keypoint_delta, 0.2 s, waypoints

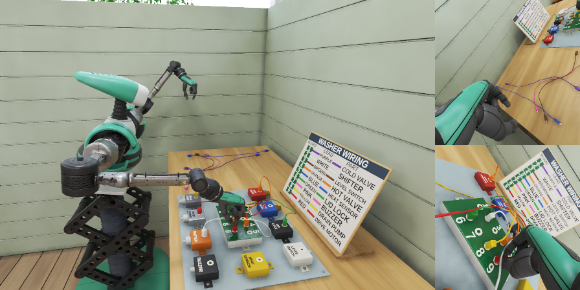R 57 524 734, 19 98 -12, 84 -10 53, 0, tips 13 39 124, 16 56 125, 6 44 70, -10 40 62, -21 40 56. L -172 215 1591, 0 100 -1, -93 0 36, 16, tips 15 -25 124, 16 -68 125, 7 -43 74, -10 -40 65, -21 -39 60. Base. Camera 594, 0 32 95, 100 0 0

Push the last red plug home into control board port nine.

R502513498496500500496501500t502501500i500497499m500500502r500500501l500500500 L503500498503499499495499502t500499500i500500500m500500500r500500500l500500500 B500500500
